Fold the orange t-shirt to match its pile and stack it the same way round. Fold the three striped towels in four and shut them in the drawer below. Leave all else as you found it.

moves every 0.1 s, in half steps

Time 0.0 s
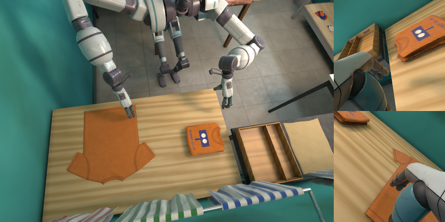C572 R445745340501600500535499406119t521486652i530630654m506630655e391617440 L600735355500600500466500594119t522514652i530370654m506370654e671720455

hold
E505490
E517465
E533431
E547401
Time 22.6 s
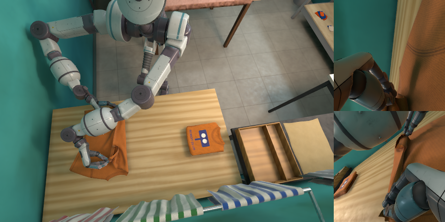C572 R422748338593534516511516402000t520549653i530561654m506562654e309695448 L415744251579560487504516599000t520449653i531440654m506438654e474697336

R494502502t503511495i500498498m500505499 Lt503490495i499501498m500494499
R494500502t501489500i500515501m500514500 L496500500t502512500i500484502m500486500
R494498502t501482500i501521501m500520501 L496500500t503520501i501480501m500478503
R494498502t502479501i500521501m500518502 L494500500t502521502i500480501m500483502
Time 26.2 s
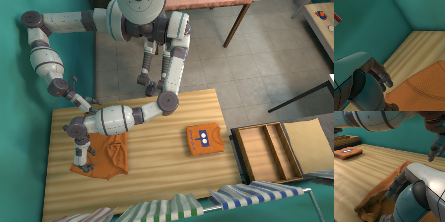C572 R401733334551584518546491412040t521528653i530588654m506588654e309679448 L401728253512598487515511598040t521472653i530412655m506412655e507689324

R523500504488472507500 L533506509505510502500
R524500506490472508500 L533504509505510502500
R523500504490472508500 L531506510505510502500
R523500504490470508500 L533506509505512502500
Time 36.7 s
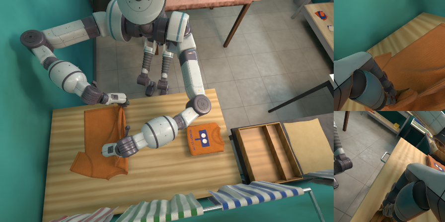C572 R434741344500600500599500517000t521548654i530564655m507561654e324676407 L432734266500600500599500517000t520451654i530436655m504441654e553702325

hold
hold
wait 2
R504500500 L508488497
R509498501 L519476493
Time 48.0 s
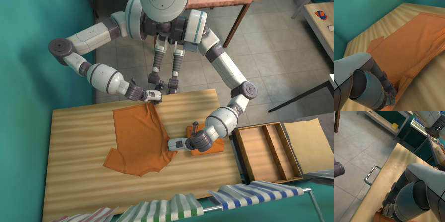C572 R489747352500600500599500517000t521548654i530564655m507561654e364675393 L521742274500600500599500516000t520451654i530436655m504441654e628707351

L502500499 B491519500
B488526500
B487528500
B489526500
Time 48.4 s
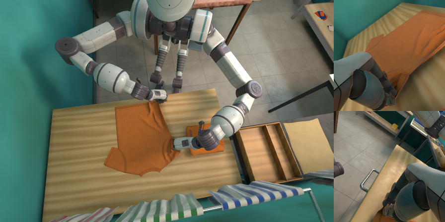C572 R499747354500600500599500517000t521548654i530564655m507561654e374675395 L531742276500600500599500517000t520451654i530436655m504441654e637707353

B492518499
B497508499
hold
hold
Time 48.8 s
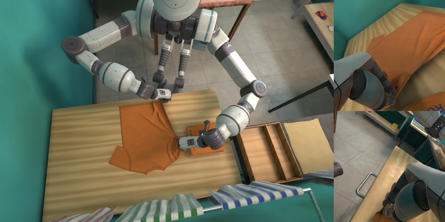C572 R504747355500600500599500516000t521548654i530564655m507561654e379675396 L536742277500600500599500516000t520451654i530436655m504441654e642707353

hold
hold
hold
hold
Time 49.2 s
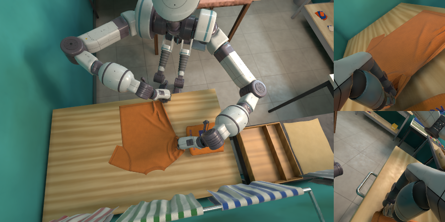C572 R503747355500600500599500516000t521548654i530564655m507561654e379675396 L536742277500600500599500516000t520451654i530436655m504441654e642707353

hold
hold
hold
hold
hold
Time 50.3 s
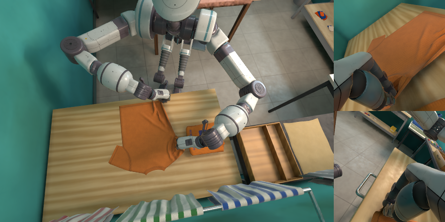C572 R502746355504600501599496517000t521548654i530564655m507561654e377677398 L533739276501600500599499516000t520451654i530436655m504441654e640706351

R484492497501500487500 L467470497500500496500
R482494498501500487500 L466474495500500496500
R482496498502500489500 L466478495500500496500
R482496498504500488500 L464482496500498496500
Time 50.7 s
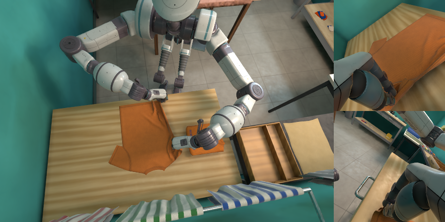C572 R499745354513599502598487516000t521548654i530564655m507561654e372681404 L527734276504600501599496516000t520451654i530436655m504441654e634704347

R482498498503500486500 L462482495500500494500
R482498498501500487500e482514526 L459486494501500491500
R480498499501500487500e484506525 L457488493501500491500e453480472
R482496498501500487500e487504522 L457488493501500491500e454478474
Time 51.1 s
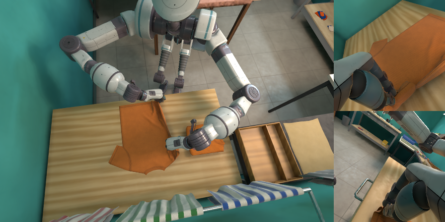C572 R496744354522598503596478516000t521548654i530564655m507561654e369684409 L519731274509600502598491517000t520451654i530436655m504441654e626701342

R482500498503500486500e487508522 L457490493501500491500
R482500498503500486500e490510519 L455494493501500491500
R482502498501500487500e490508519 L455498493501500491500
R482502498501500487500e490512519 L457498493501500491500
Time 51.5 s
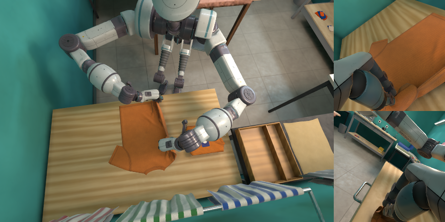C572 R493744354531595505594469516000t521548654i530564655m507561654e366686413 L510730273516599503597484516000t520451654i530436655m504441654e616698337

R484502497501500487500e490516519 L457500493500500489500
R484504497503500486500 L457506493502500489500
R482506498504500488500 L455510493502500489500
R482508498502500489500 L455512493500500489500
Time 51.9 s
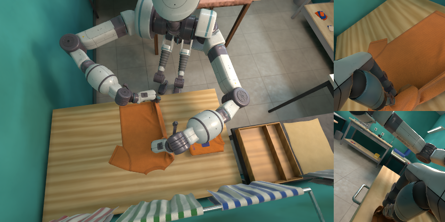C572 R490744353539592507590460515000t521548654i530564655m507561654e364690417 L502731272523597504596477516000t520451654i530436655m504441654e605696333

R485506499501500487500 L457516493500500487500
R487508499501500487500e493516515 L459518492500500487500
R487508499503500486500e495508510 L459518494502500489500
R486508497503500486500e495508510 L461520493502500489500
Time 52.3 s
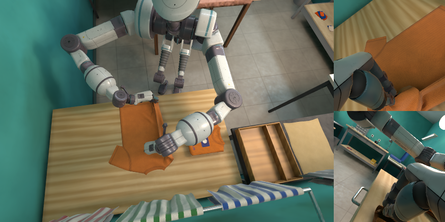C572 R487745353547588508586452515000t521548654i530563655m507561654e363693420 L494734270531595505594469516000t520451654i530436655m504441654e593694330

R487508499501500487500 L464522494500500489500
R487510499501500487500 L466522494500500489500
R489510500501500487500 L466526495500500489500
R489512498503502486500e498514507 L466528495500500489500
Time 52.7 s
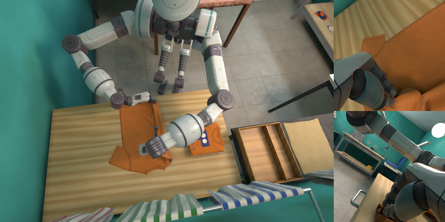C572 R485747353556583509581444514000t521548654i530563655m507561654e362698422 L487738269538592507591462516000t520451654i530436655m504441654e582694329

R489512498504502488500e500508504 L468534495501500487500
R489512498502500489500e498504505 L473534495501500487500
R493510498500500489500 L477528496501500491500
R496510500501500491500 L484522497500500494500
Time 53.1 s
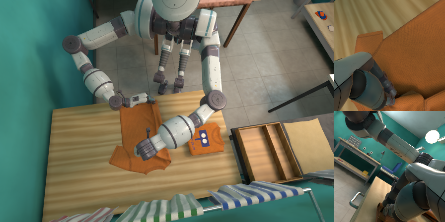C572 R483749352562578510577437513000t521548654i530563655m507561654e362699423 L481745268545589508588454515000t520451654i530436655m504441654e572695328

L493512498
hold
L500500500
R500500500
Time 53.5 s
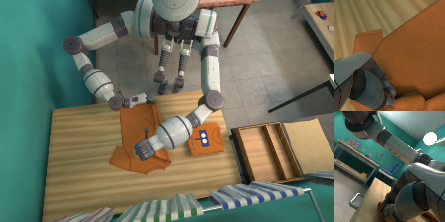C572 R483750352564576511575435513000t521548654i530563655m507561654e362700424 L481746268546588508587453515000t520450654i530436655m504441654e570695329

hold
hold
hold
L495500498
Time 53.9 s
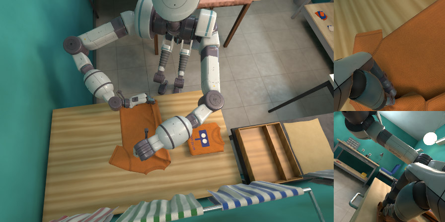C572 R483750352564576511575435513000t521548654i530563655m507561654e362700424 L480746268546588508587453515000t520450654i530436655m504441654e570695329

R498500501 L490502495
R496500500 L485502493
L482504492e477490500
R496500500 L479502491
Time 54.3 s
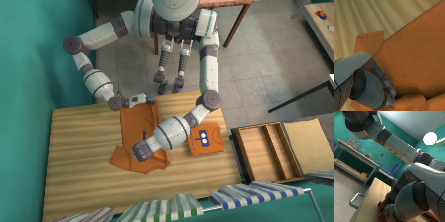C572 R482750352564576511575435513000t521548654i530563655m507561654e362700424 L477747267546588508587453515000t520450654i530436655m504441654e566694329

R496500500 L479502491
R496500500 L484502491
R497500499 L487502494
hold
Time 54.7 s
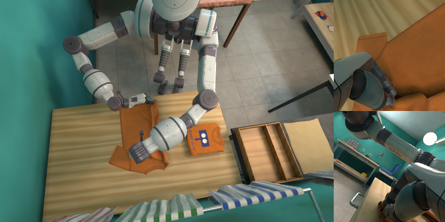C572 R481750352564576511575435513000t521548654i530563655m507561654e361700424 L474747265546588508587453515000t520450654i530436655m504441654e561694329

hold
hold
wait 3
L502500499
hold
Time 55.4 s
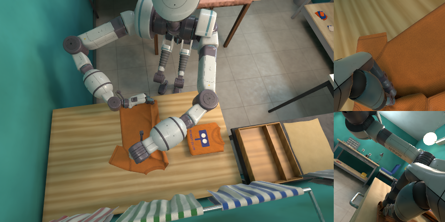C572 R481750352564576511575435513000t521548654i530563655m507561654e361700424 L474747265546588508587453515000t520450654i530436655m504441654e561694329

hold
hold
R498498501t505536484 L497500499t506464484i498525489m503510495
R496494500t503525490i499485494m499497497 L496498500t504475489i499515493m502502497
R494492500t502503497i500505499m498512500 L494496500t502498497i499496499m501487500
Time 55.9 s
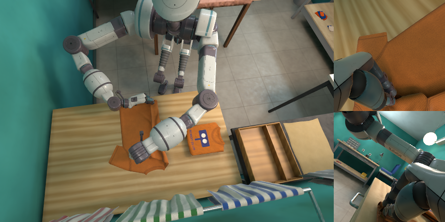C572 R481749352564576511575435513000t521548654i530563655m507561654e361700424 L474747265546588508587453515000t520451654i531437655m506440655e561694329

R496494500t501487499i500517500m499517500 L496494500t501514499i499482500m500481500
R496494500t501483499i500520499m500516500 L495496498t502517499i499479499m500484500
R495494498t500483501i500518499m500515501 L495496498t502518501i500482499m500486501
R495494498t500493501i500507500m500508501 L494496500t500507500i500493499m500493500
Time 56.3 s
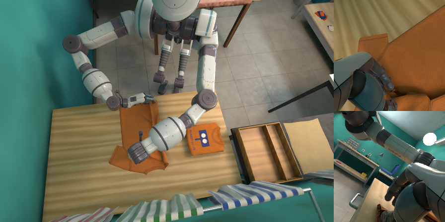C572 R480748352564576511575435513027t521534653i530583654m506580654e361699425 L473746265546588508587453515027t522467653i530417654m506420654e559693329

R493492498501500502500i500501501m500504501 L494494500i500499500
R482484498498500507500t500501500i500498500 L486490497500500504500
R468476495499500513500m500499500 L476484494499500509500t500499500
R457470493497500520500i500499500 L467478491498500511500
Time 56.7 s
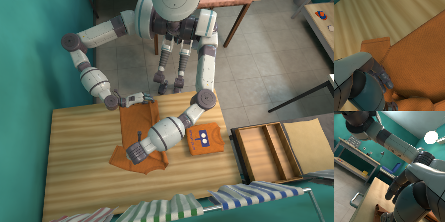C572 R476745351560579510578439513030t521532653i530583654m506584655e360696426 L470745264544589508588455515031t521468653i530416654m506416654e557692329

R447468490496500525500 L459474492497500514500
R445470489495500527500 L457474493496500518500
R445474489496500529500 L459476492497500520500
R449478489496500529500 L462480491497500520500
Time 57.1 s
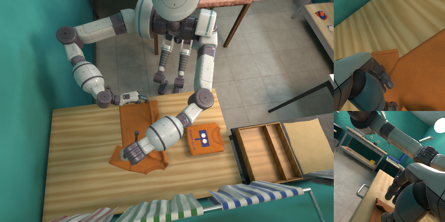C572 R465740349545589507588454514030t521533653i530583655m506583654e358686429 L461739262534594506593466516031t521467653i530416654m506416654e554692330

R450478491496498529500 L462482491497500520500
R450480491496498529500 L462482491495500521500
R452482490496500529500 L462482491495500521500
R453484490496500529500 L465484492495500521500e504504499
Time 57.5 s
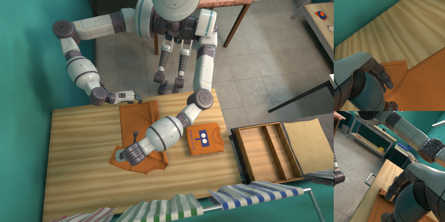C572 R454736347527596504595472516030t521533653i530583655m506583654e358678430 L453736260520598503596480517031t521467653i530416654m506416654e554693330

R456488491496500529500 L467486493497500520500
R459490492496500529500 L469488492497500520500
R461492493495500527500 L470492494497500520500
R467494493496500523500 L474496495496500518500
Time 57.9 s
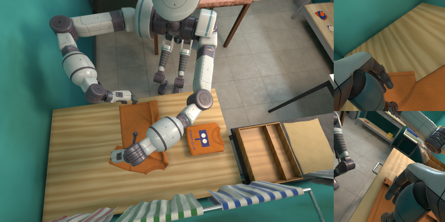C572 R445734345508600501598492516030t521533653i530583655m506583654e358671431 L446733258506600501598493517031t521467653i530416654m506416654e554695330

R477496496498500518500 L483496496497500514500
R489498498500500511500 L492498496
R496500500 L497500499
hold
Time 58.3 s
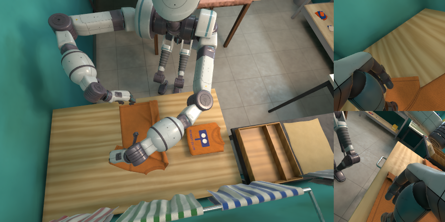C572 R441734344500600500599500516030t521533653i530583655m506583654e359668430 L444733258500600500599500517031t521467653i530416654m506416654e555697330

hold
hold
R493504498 L488504496
R484510497 L473508491
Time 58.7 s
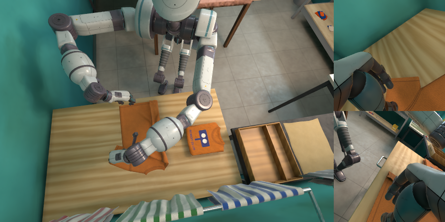C572 R441734344500600500599500516030t521533653i530583655m506583654e359668430 L442733257500600500599500517031t521467653i530416654m506416654e554697330

R473518497 L456514486
R469524497 L451518484
R471526496e496520508 L451522484
R475526496 L458524486
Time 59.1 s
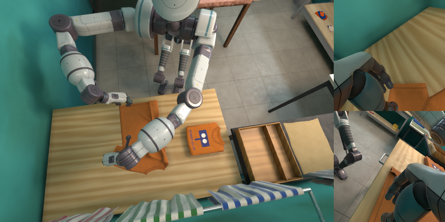C572 R435739343500600500599500516030t521533653i530583655m506583654e358671432 L433737254500600501599500517031t521467653i530416654m506416654e540695333

R480528499 L465528487
R485528499 L471530490e444488516
R489530500 L474532493e453486517
R493530498 L478532493e461488517
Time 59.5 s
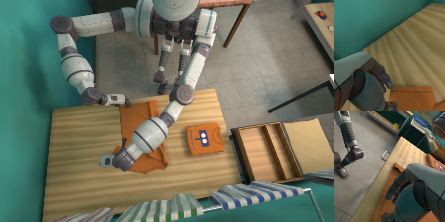C572 R432745343500600500599500516030t521533653i530583655m506583654e357673432 L427743252500600500599500517031t521467653i530416654m506416654e528693337

R496534500 L486538497e470500511
R497534499 L490540495e474508512
R497528499 L495536498e482512509
R500522500 L496530500e488512507
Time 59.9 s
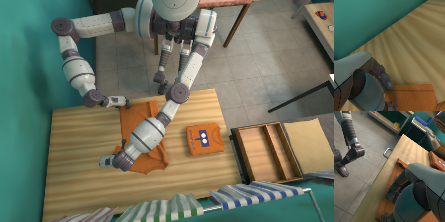C572 R431751343500600500599500516030t521533653i530583655m506583654e358676432 L425751252500600500599500517031t521467653i530416654m506416654e522694339

R500518500 L500522500
R501516502 L500520500
R500510500
Lt500497500i500501500
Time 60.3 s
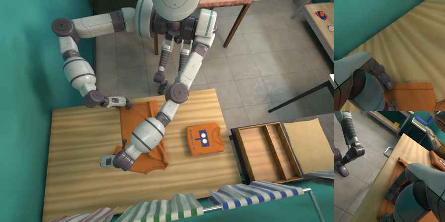C572 R432753343500600500599500516029t521533653i530582655m506583654e358677431 L425753252500600500599500517030t521467653i530416654m506416654e521695340

Ri500501500 Lt501492498i500504499m500502499
Rm500501500 Lt501487497i500507498m500504499
Lt501490498i500506499
Rt500501500i500499500m500499500 L502506499t500492498i500505499m500503499
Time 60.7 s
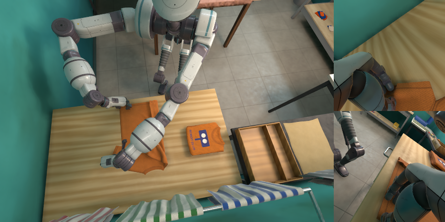C572 R432753343501600500599499516030t521533653i530583654m506583654e358677431 L425753252500600500599500517014t523456651i529423653m506420653e521696340

R502506499t500505500i500496500m500496500 L504504500t501485495i500510497m500506498
R504506500 L506504500t502478491i500515495m500509497
R506506500t500505500i500496500m500496500 L509504501t502481493i500513496m500508498
R507506502t500504500i500496500m500496500 L509502501t502485494i500511497m500506499
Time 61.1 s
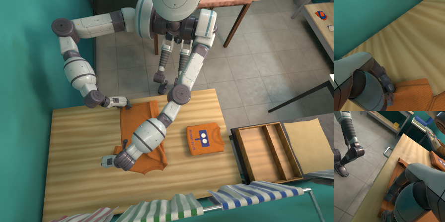C572 R433753343501600500599499516020t522538653i530578654m506578654e358677431 L427754252500600500599500517000t522445647i530428651m506429650e524696338

R507506502t500504500i500496500m500496500 L509502501t503486495i500513496
R509506501t500504500i500497500m500496500 L508502499t503485494i499515495m500504500
R509506501t500504500i500497501m500496501 L508504499t503484494i499516495m501505500e519496493
R509506501t500504500i500497501m500496501 L509504501t503483493m501505499e518492491
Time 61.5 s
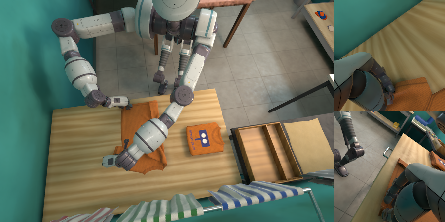C572 R434753343500600500599500516010t522542653i530572654m506572654e358676431 L428753252500600500599500517000t522445649i530429653m506431652e528697337

Rt500505500i500497501m500496501 Lt503482492i500518493m500505498
Rt500505500i500496500m500495500 Lt503480492i499518493m500506498
Rt500505500i500496500m500495500
Rt500505500i500496500m500495500 Lt503480491i499518493
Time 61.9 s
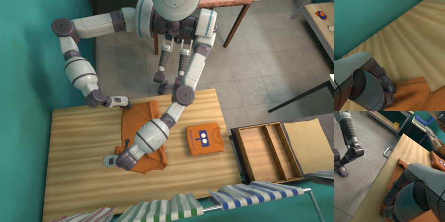C572 R435753343500600500599500516000t522546654i530567655m506567655e358676430 L429753253500600500599500517000t521444649i529429653m506432652e530696336

Rt500506500i500495500m500495500 Lt504479490i500519492m501507497
Rt500507499i500495500m500495500 Li500520492
Rt500504499m500498500
Rt501517494i500490496m500495497 Li498519492m500508497
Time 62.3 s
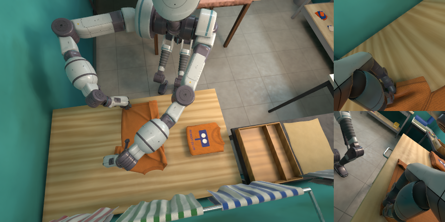C572 R435753343500600500599500516000t522547654i530564655m506564655e358676430 L429753252500600500599500517000t522444649i532431653m506432652e530696336

Rt503530489i499482492m501490495
Rt504539483i498477489m501487494 Lt503478490
Rm501490495 Li498518492
Rt505532485
Ri497479490
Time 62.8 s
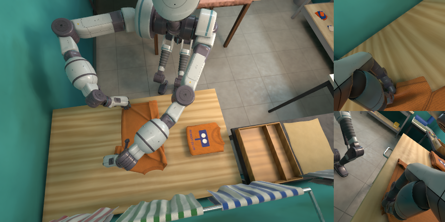C572 R435753343500600500599500516000t521555652i532562655m507560654e358676430 L429753252500600500599500517000t521444650i531431653m506432653e530696336

R500504500 L499502498i498519492
R500498500 L502494499
R502492499i498477489 L504484499m501508497
R506486500 L506474500t504477490
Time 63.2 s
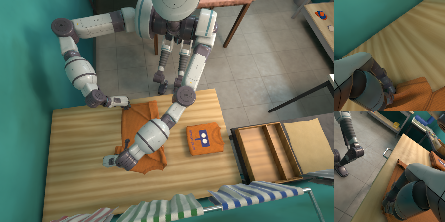C572 R435752343500600500599500516000t520555652i530564655m507560654e358676431 L429751252500600500599500517000t521445650i530432654m506433653e531695336

R509482501 L509468501m501508496
R510480503 L511468502t504477489i499520491m501509496
R510484503 L513472501t504477489
R509488501 L510480503
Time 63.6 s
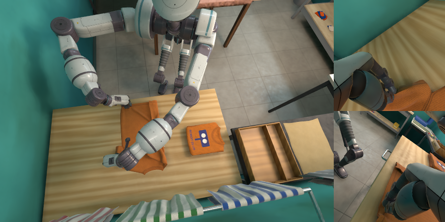C572 R437748344500600500599500516000t520555652i530564655m507560654e358674431 L432745253500600500599500517000t522444650i533433653m506432654e536693334

R506494500 L507488502i496519492
Lt503476489m500510495
Rt501497501i500501500m499504501 L502498499
R500500500 Li500520491
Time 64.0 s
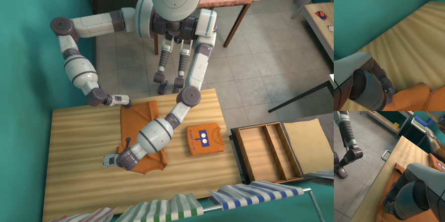C572 R437748344500600500599500516000t520554653i531565655m506561654e358674430 L432744253500600500599500517000t519444650i528432654m505432654e537692333

Rt501497501m499504501 Lm501511495
Rt501498500
Rt501499499i500498499 Lt505477489
Rt501500499
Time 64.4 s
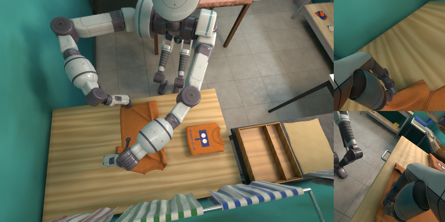C572 R438748344500600500599500516000t520552653i531565655m506564655e358674430 L432744253500600500599500517000t520440649i534436653m505437652e537692334

R497500499t501497500i500502500m500504500 Lm501506497
R497500497t501486501i501513501m500510501 Lt505479490
R494502496t501478501i501521501m500521501
R494504496t500479500i499521499m500516499
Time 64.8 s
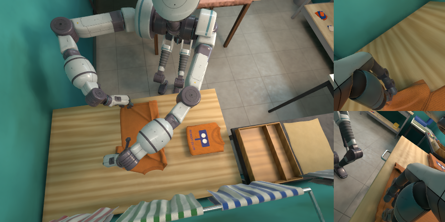C572 R437748343500600500599500516024t521536654i532581656m506579655e358674430 L432744253500600500599500517000t520439649i534436653m505437652e537692334

R492504495i499513499m500514499 Lm501507497
R492504495
R492502495t501498500i499501500
R492504495 Li495518492
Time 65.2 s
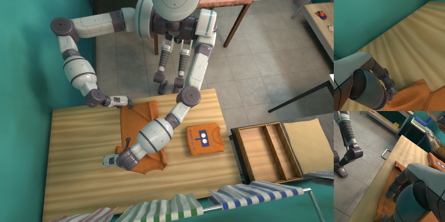C572 R435749342500600500599500516041t521527653i530589655m506588654e358674430 L432744253500600500599500517000t520439649i534436653m505438653e537692334

R492502495
R494502496 Lt505479489
R497506497 Li493513493m501507496
R500512500 Lt504481490i493512494m501508496
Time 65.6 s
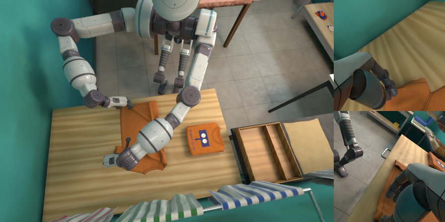C572 R434750341500600500599500516042t521527653i529589655m506589654e358674430 L432744253500600500599500517000t519437648i531439653m505436653e537692334

R500516500 Li495514493
Li499517492m502509496
Lt506488494i502512495m502506498
Lt504495497i501507498m501504499
